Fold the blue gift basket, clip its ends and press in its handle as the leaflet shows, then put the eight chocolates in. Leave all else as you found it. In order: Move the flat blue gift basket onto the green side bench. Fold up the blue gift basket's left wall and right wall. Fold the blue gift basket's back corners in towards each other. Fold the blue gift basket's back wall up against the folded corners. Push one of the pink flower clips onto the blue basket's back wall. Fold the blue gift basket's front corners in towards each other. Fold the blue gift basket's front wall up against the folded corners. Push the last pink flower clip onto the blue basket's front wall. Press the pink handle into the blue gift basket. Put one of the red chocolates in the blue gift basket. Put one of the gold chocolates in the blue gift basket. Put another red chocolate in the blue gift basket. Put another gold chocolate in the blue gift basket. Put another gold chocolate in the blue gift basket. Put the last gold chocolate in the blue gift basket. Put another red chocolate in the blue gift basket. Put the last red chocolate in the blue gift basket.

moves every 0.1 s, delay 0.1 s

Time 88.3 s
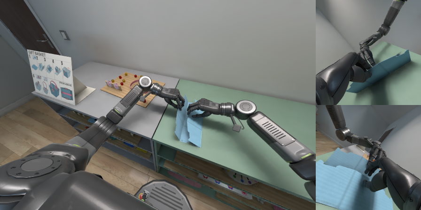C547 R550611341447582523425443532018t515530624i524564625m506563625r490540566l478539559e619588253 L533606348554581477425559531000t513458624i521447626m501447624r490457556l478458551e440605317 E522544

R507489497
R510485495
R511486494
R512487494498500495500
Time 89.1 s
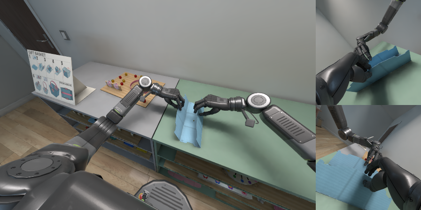C547 R557604338457589518418454534018t515530624i524564625m506563625r490540566l478539559e624579252 L533606348554581477425559531000t513458624i523448626m503447624r490457556l478458551e440605317 E522544

R511495494494500486500i500495500m500495500
R513498493498500495500t500505500i500495500m500495500
R515498493501500503500t500504500i500495500m500495500 Lt502474488m500511494
R517500492503500508500t500504500i500494500m500495500
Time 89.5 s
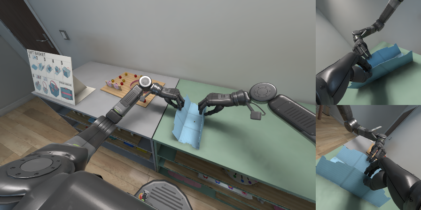C547 R563602336474596511412472538008t515535624i524558626m506558625r490540566l478539559e626570253 L533606348554581477425559531000t514458624i523448625m505447625r490457556l478458551e440604317 E522544

R517500492504500509500t500504500i500494500m500495500
R515502492504500509500t500504500i500495500m500496500
R514502494503500508500t500504499i499497499m500498499 L500498499
R512502495503500507500t501515494i498492496m499494496r500500498l501500498 L503497498501500503500
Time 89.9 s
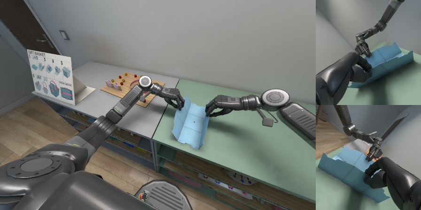C547 R569603333463592516416460536000t515538625i524553626m506552626r490540566l478539559e628574246 L533606348554581477425559531000t514458624i523448625m506447625r490457556l478458551e440604318 E522544

R510503495503500506500t503525488i496487493m499490493r500500497 L508495496503500506500
R509503495503500507500t504529486m499490494l501500497 L512493494504501508500
R509502496502500507500t504529486i497487493m499489494r500500497 L514493493504501509500
R508502496502500506500t504527488m499487494r500500497l500500498 L515494493504500510500
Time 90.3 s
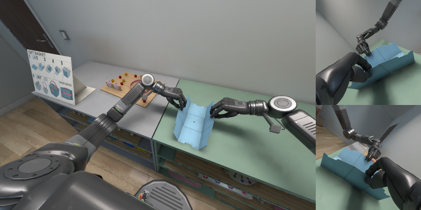C547 R573604332455587520420451534000t515541624i522552625m506551624r490540563l479540557e629578241 L536604347548585480422553533000t514458624i523448625m506447625r490457556l478458551e441602320 E522544

R507503496502500505500i497485494l500500498 L515495493504500510500
R505503496502499504500t504526488r500500497l500500498 L515496493505500510500
R504503497501499504500 L515497493505500510500
R502502499501500502500m503487492r500501497l500501498 L514498493504500510500
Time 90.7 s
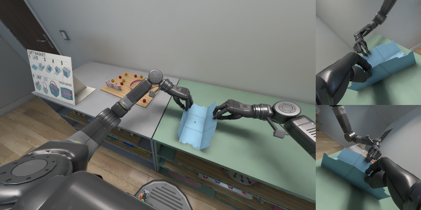C547 R576605330448583522424444532000t515541624i523552626m501551625r490540560l479540554e629582239 L542603345536592485415539536000t514458624i523448625m506447625r490457556l478458551e446597324 E522544

L514499493503500508500t502481492i497513494m500509495
R498501500500500500500 L512500494501500503500t500493498i499505498m500503498
Rt502526488m498488494r499501498l500501498 L510500495499500496500t500501500i500499500m499500500
L509500495497500491500t500502500i500499500m499499500
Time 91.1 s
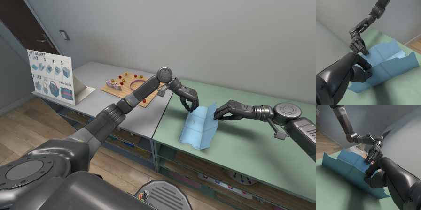C547 R577605330447581523425442532000t516541624i523551626m508551625r490541558l479541552e628582238 L547603343526596489412528537000t514458624i523447626m506446625r490457556l478458551e452594327 E522544

L509501495495500488500t500502500i499499500m500499500
Rr500502499 L510502495495500487500t500502499i499499499m500499499
L510503495495500487500t500505499i500494499m500495499r500501501l500501501
L509504496495500486500t501509500i500490500m500490499r500501502
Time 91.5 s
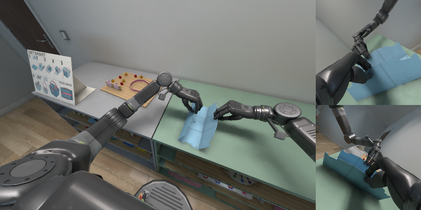C547 R577605330446581523425442532000t516541624i523552626m508551625r490542556l478541551e628583238 L552604341539591484416542535004t513462624i523443626m505443626r490457556l478458551e453599323 E522544

L509507496495500487500t502509500i500491499m501490499r500502506l501502505
L509509495496500492500t502508500i500496499r500501504l501501504
L510510495t501502500i500501499m501501500r500503504l501501506
L509510495t500499501m500504501r500501505
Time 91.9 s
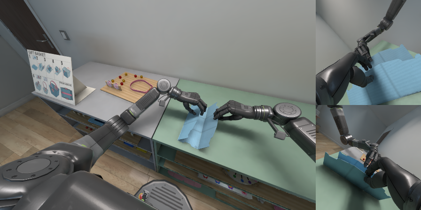C547 R577605330446581523425442532000t516541624i523552626m508551625r490543556l478541551e628583238 L556606339552582478424557532023t515472624i523434625m506433625r490459560l478460555e455606318 E522544

L508510496t500497501i500502501l500501504
L505507497t500498500r500499503l500500502
L503505498l500500501
Lr500500501
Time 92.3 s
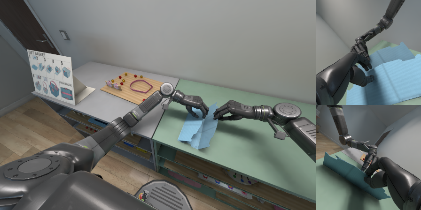C547 R577605330446581523425442532000t516541624i523552626m508551625r490543556l478541551e628583238 L560610337553582477424557532019t515471625i523436625m506436626r490460565l479461559e457607317 E522544

hold
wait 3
L498499500
Rm497488493
hold
